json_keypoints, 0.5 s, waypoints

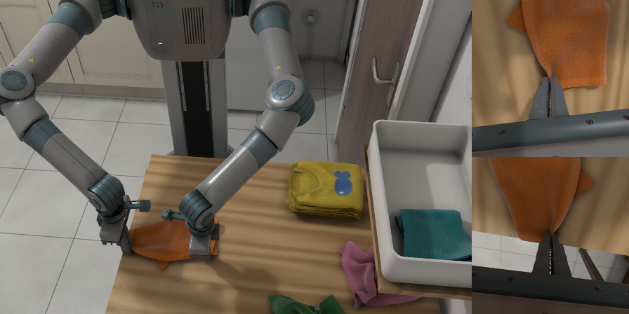R 664 -134 21, -5 1 -100, 100 -7 -5, 3. L 684 90 22, -14 1 -99, -99 6 14, 4. Base. Camera 1389 198 1184, -68 -2 -74, -2 100 -1
{"right": {"points": [669.5, -134.8, 141.1, 652.4, -132.9, 21.8, 675.4, -134.6, 20.7]}, "left": {"points": [700.8, 89.2, 141.0, 672.2, 90.9, 23.9, 695.9, 89.4, 20.5]}, "base": [0.0, 0.0, 0.000]}

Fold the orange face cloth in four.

{"right": {"points": [670.4, -143.0, 219.9, 661.6, -142.0, 99.8, 681.6, -143.5, 100.0]}, "left": {"points": [692.4, 86.2, 218.1, 679.9, 86.5, 98.2, 701.6, 85.0, 98.0]}, "base": [0.1, 0.0, 0.000]}
